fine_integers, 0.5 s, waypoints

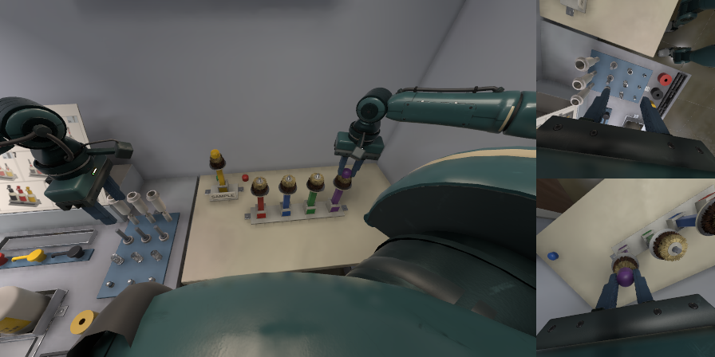R 331 -461 201, 0 0 -100, 68 73 0, 26. L 486 119 259, 0 0 -100, -94 34 0, 54. Base. Head -31 47. Camera 97 -41 618, 58 -35 -73, -52 -85 0
33076,-46062,20079,11529,29174,-45,2637,48577,11922,25914,-17990,25721,-46,5385,0,0,0,-5474,8220

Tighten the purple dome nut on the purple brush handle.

33109,-46033,20070,24970,19014,-36,1780,48550,11915,25933,-17990,25720,-48,5385,9,-5,0,-5472,8218
